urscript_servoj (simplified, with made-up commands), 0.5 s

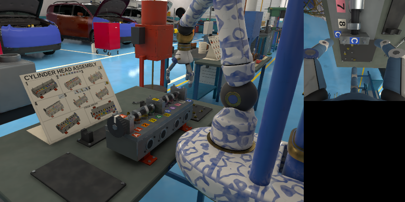R joints 3 12 -37 112 7 58 -15, 377 -233 206, 0 -2 -100, 88 -47 1, 109, tips 0 -64 147, 54 31 147, -53 31 147. Torso joints 511. Base. Camera -86 712 507, 52 -77 -37, -82 -57 2
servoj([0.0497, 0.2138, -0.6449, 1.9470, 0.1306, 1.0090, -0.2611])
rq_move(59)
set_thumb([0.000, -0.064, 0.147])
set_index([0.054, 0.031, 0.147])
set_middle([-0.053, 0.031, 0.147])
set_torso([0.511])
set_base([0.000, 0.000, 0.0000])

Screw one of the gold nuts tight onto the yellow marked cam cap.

servoj([0.1520, 0.3145, -0.6386, 1.8865, 0.2034, 0.9938, -0.3940])
rq_move(122)
set_thumb([0.000, -0.050, 0.147])
set_index([0.036, 0.021, 0.144])
set_middle([-0.035, 0.019, 0.142])
set_base([0.000, 0.000, 0.0002])
